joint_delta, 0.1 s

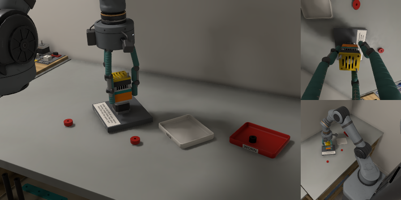R joints 32 -36 41 101 -12 44 -104, 575 -61 78, -1 0 -100, -99 -10 1, 70. Torso joints 817. Base. Camera -217 -584 535, 78 42 -46, 46 -89 -3

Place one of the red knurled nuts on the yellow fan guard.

R497504476495490534489500 B500500500
